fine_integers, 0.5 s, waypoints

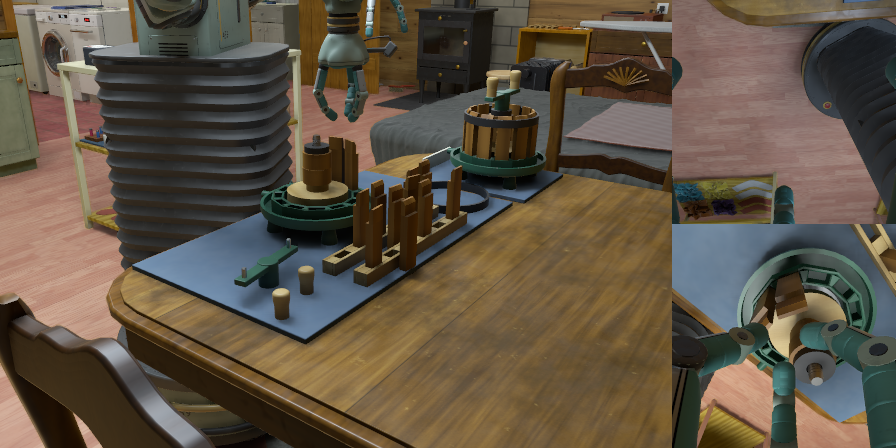R 429 -280 929, 1 2 -100, -16 -99 -2, 27, tips 0 -21 147, 19 11 147, -19 11 146. L 413 197 1044, 0 0 -100, 0 -100 0, 142, tips 0 82 147, 71 -41 147, -71 -41 147. Base. Camera 664 -1477 1186, -19 91 -37, 98 20 -1
42891,-27977,92889,-31128,2465,-107,2714,0,-2145,14671,1879,1096,14665,-1862,1078,14634,41317,19740,104384,31400,9,-8,14210,0,8200,14657,7109,-4105,14653,-7109,-4104,14653,0,0,0

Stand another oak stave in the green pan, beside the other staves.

52433,-33611,90514,-30288,-7650,53,2776,0,-2163,14670,1925,1117,14664,-1896,1100,14632,41361,19764,104380,31408,9,-30,14210,0,8202,14656,7109,-4105,14653,-7109,-4104,14653,-3,2,-3
